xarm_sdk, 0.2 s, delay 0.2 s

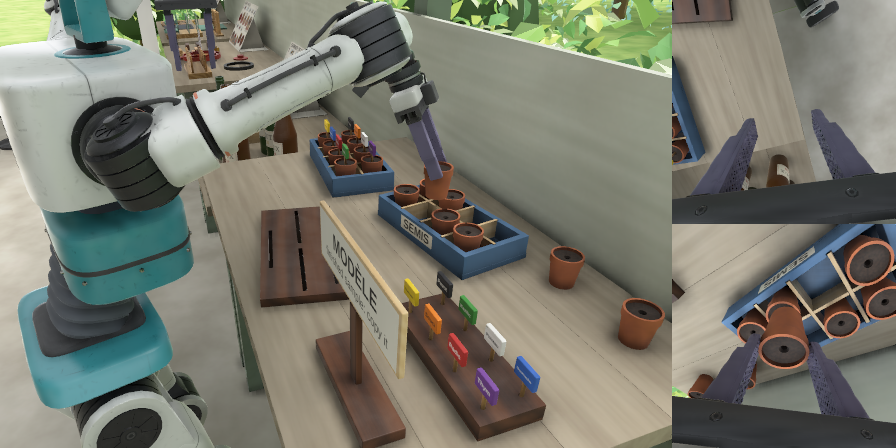R 608 -172 175, 24 -32 -92, 79 61 -1, 56. L 340 351 323, 0 0 -100, -93 37 0, 65. Base. Camera -71 -824 563, 49 73 -49, 82 -57 -2
right.set_servo_cartesian([608.3, -172.0, 175.0, -179.7, 23.7, 127.7])
right.set_gripper_position(372)
left.set_servo_cartesian([340.4, 350.9, 322.8, -179.9, -0.2, -112.0])
left.set_gripper_position(431)
base.move(0.0, 0.0, 0.0)

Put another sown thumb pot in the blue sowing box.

right.set_servo_cartesian([627.1, -124.0, 129.4, -180.2, 24.0, 127.8])
right.set_gripper_position(306)
left.set_servo_cartesian([340.3, 350.8, 322.9, -179.8, -0.2, -112.0])
